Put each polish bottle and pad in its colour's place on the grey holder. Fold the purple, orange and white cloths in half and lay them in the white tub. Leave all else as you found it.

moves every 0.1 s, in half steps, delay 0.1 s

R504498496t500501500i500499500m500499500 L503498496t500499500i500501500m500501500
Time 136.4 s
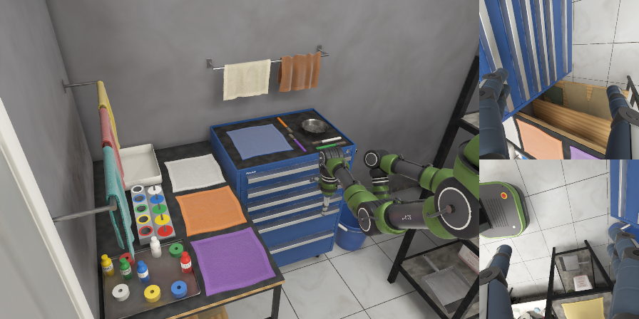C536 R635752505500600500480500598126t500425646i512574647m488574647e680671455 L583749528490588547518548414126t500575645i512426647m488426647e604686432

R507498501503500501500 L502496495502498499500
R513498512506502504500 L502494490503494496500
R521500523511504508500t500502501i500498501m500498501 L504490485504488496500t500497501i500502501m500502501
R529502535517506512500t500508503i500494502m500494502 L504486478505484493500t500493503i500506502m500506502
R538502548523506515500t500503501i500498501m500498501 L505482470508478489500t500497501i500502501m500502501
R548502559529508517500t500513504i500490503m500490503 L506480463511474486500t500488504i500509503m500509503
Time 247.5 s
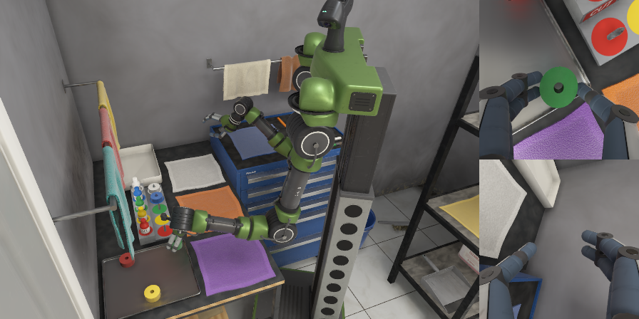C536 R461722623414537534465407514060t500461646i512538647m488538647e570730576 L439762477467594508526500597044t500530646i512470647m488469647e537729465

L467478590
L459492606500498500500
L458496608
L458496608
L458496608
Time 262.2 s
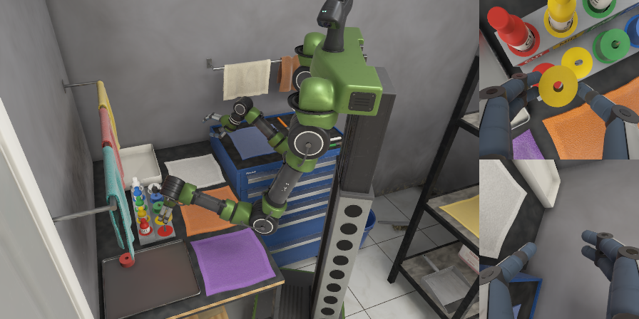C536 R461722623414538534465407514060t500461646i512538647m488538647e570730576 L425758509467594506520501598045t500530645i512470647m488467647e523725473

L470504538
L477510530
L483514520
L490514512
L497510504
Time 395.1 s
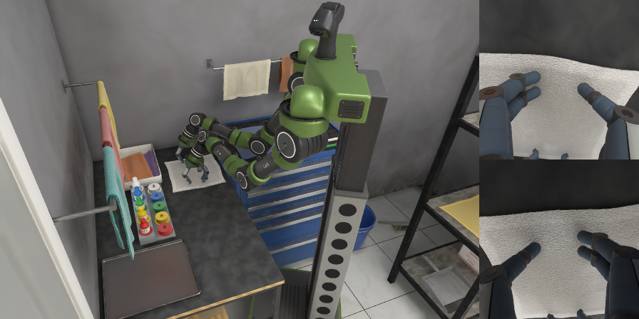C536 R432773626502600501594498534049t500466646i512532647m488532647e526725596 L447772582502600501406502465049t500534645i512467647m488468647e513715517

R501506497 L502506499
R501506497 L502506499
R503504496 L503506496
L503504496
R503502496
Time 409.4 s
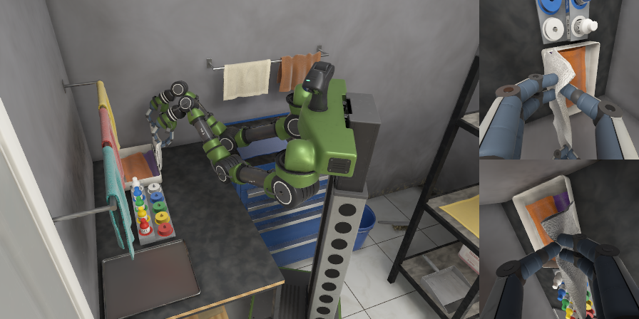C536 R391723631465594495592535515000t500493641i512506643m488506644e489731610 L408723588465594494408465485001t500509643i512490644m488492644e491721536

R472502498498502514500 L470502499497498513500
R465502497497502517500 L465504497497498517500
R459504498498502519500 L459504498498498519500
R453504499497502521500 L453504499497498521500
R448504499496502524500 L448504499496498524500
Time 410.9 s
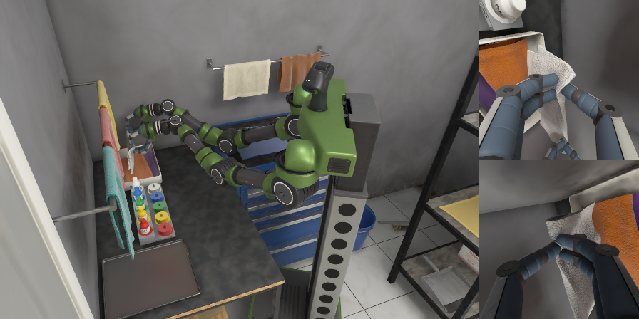C536 R359729628428569490568572510000t500493641i512506643m488506644e488731607 L376729585429570489431428490001t500509643i512491644m488492644e487721532

R461530481496500520500 L461530480499508521500m500518491
R468530485497502517500 L469532482499508516500
R476530488 L476530483500508513500
R484528490500500509500t500523486 L484528486500506509500
R494524492 L493528490
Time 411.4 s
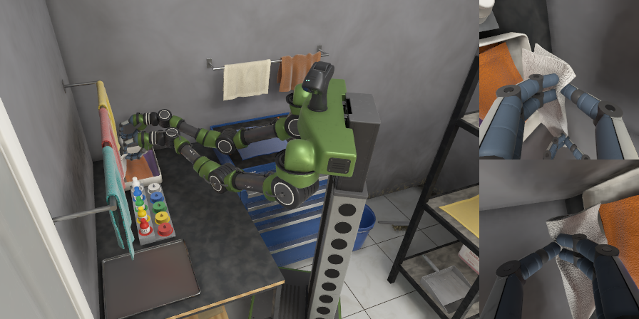C536 R351736625421560489559580508000t500493641i512506643m488506644e487730605 L367736582420560493440420494001t500509643i512491644m488492644e485726528

R499520494 L497520495499504503500
R503514496 L501514497
R505512497 L504512496500502500500
R508510498 L508512498
R513514500501500497500 L513514498501500497500
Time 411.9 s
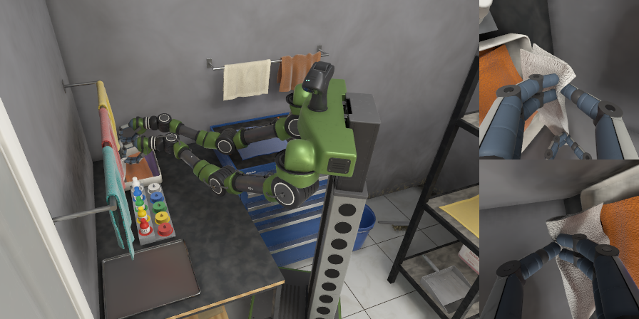C536 R350740624420559488558581509000t500493641i512506643m488506644e487730604 L366740581420559494441419496001t500509643i512491644m488492644e485728526

R516516501502500495500 L516518501500500496500
R520520504501500493500 L521520503501498493500
R522520504502498490500 L522520504502498490500
R523520506501498488500 L525518505501498488500
R526518507503498487500 L525520505503498487500
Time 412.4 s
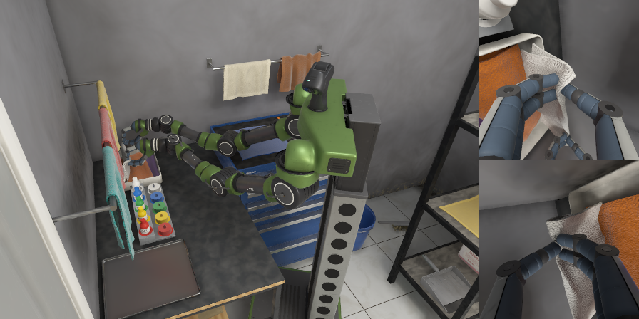C536 R353745626423562488562578510000t500493641i512506643m488506644e488733605 L370745583422563494437422495001t500509643i512491644m488492644e487730527

R526518507502500486500 L525518505502496486500
R526518507503502483500 L525518505501496484500
R525518505503504483500 L526516507501496484500
R525518505503504483500 L526518507503496483500
R525518505503504483500 L526518507503496483500
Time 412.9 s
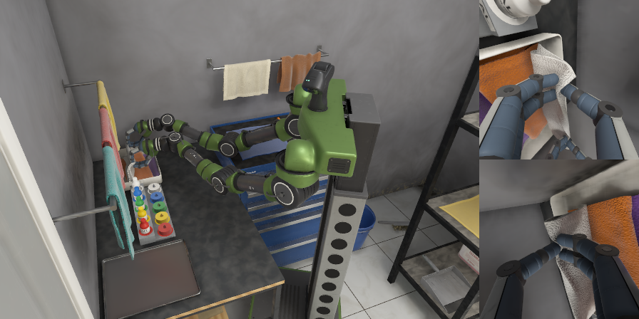C536 R358749627430571490570571510000t500493641i512506643m488506644e490735605 L374749585430571493430429493001t500509643i512491644m488492644e488729528

R526516507504504480500 L525518505504496480500
R526516507503506479500 L525518505503498479500
R526516507504506476500 L525516505504498476500
R525514505504506476500 L525516505504500476500
R523514506504506476500 L525516505504500476500
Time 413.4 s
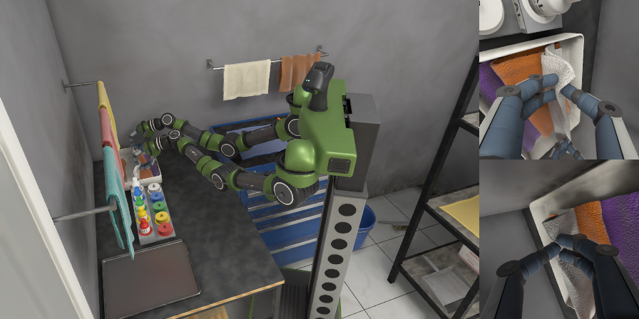C536 R363754629441581493580559509000t500494641i512506643m488506644e490736605 L380754587441581493420441490001t500509643i512491644m488492644e487726530

R523514506504506476500 L523514506504502476500
R521514505502506477500 L521512505504504476500
R518510504501506479500 L519510502503506479500
R514506502501506484500 L515508499502506486500
R509502500502504490500 L511502499502504490500i500520490
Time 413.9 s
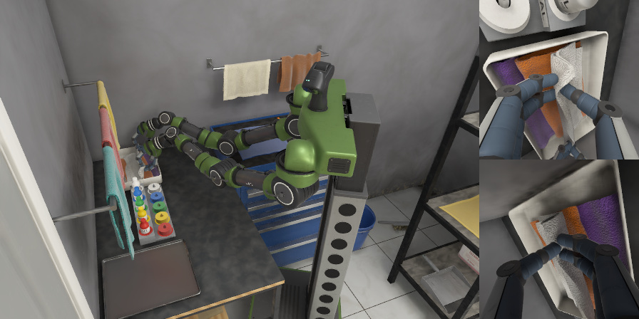C536 R367757631455589497589545506000t500494641i512506643m488506644e488733605 L384758588456589496411455491001t500509643i512491644m488492644e486722531

R506500499
hold
hold
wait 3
L504498494
hold
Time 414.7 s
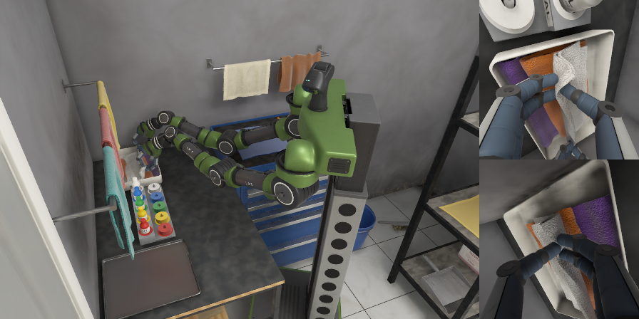C536 R368758631458591498590543505000t500494641i512506643m488506644e488732605 L385758589458591497410458492000t500509643i512491644m488492644e485721531

L504498494
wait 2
R503494496499500503500 L499494494500500504500
R499490494499498507500 L496490493498498510500
R496486493499498512500 L491486491499498516500
R492482493499496516500 L487482488497496521500
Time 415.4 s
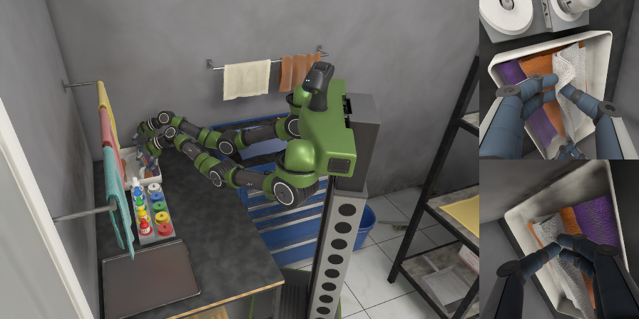C536 R368758631456590497590544505000t500494641i512506643m488506644e488733605 L384758588457590496410456492000t500509643i512491644m488492644e486723530

R489478492499496521500 L482478487497496526500
R487474491500494522500 L479476486497496529500
R486474489498494523500 L478472487497498530500
R484470490498494523500 L475472486497498530500
R483470488497496521500 L475470486497500529500
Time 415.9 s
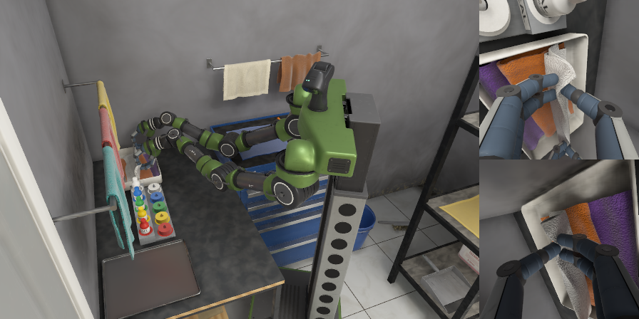C536 R365753630445583495583555508000t500494641i512506643m488506644e490735605 L379753586442581493420441491001t500509643i512491644m488492644e487726530

R483470488498498519500 L477472485497500526500
R483474488499498516500 L479472486497502521500
R486476489498498514500 L482476487498502519500
R489480492499498512500 L487480488498502514500
R495484494498498510500 L491486491499500512500
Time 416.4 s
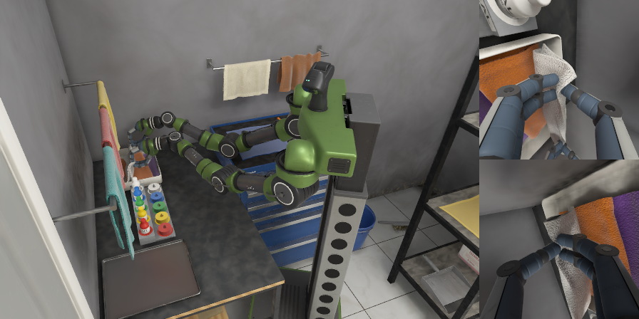C536 R360748628434575492575566509000t500494641i512506643m488506644e490736605 L374748584428569492431428492000t500509643i512491644m488492644e487728528

R500492496500500504500 L499494494
R505502497500500500500 L503500496500500500500
R509510500502500495500 L508508498500500496500
R513514503502500490500 L512512501501500493500
R515518504501500488500 L516518501502500490500
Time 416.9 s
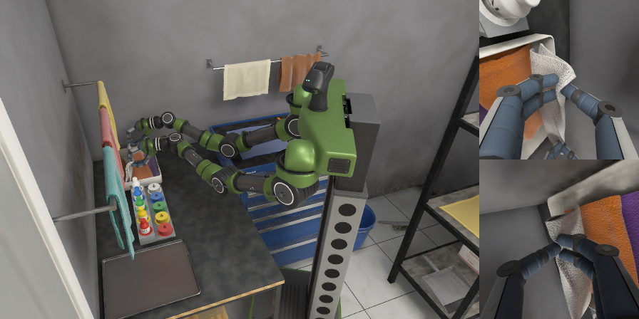C536 R360747628432573492573568509000t500494641i512506643m488506644e490736605 L373747583426567492434425493000t500509643i512491644m488492644e487729528

R518520504502502486500 L517520503503500487500
R520520504503504483500 L519522502503500483500
R520520504504504480500 L520522504502500481500
R517520503503506479500 L520522504503500479500
R517520503503506479500 L520522504503500479500
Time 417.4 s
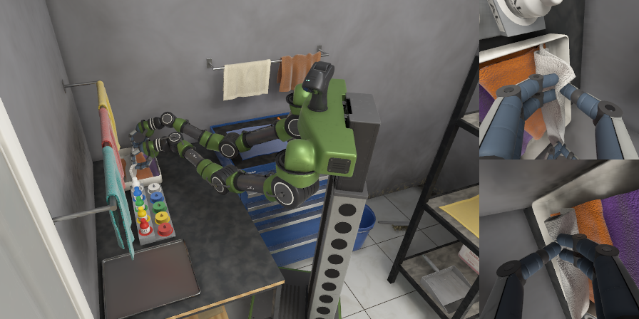C536 R363752629441580494580560509000t500494641i512506643m488506644e490736605 L376752585433574493427432492000t500509643i512491644m488492644e488728529

R517518503503506479500 L517520503504500480500
R517518503502506481500 L514518502503500483500
R514514502502506486500 L512514501502500486500
R512510501502504490500 L511510499502500490500
R506504499501502493500 L508504498501500493500
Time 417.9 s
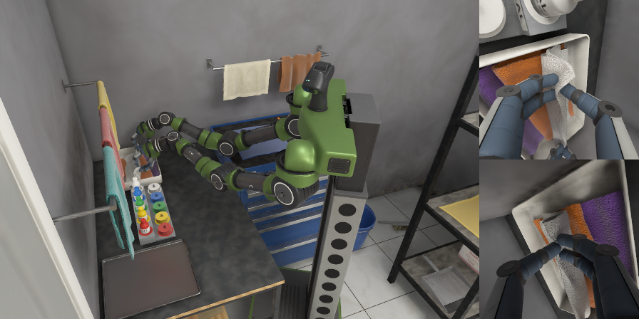C536 R366757630453588497588548506000t500494641i512506643m488506644e489734604 L379757586443582494418443491000t500509643i512491644m488492644e486725530

hold
R503498496 L503498496
hold
hold
hold
